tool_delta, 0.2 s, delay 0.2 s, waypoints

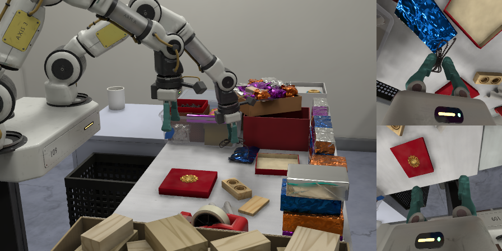R -53 374 1167, 0 100 0, -22 0 -97, 72. L 130 519 1440, 14 99 6, 24 3 -97, 12. Camera 605, -1 31 95, 100 2 0

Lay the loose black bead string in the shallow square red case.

R499500500500500500500 L543527506503509484495
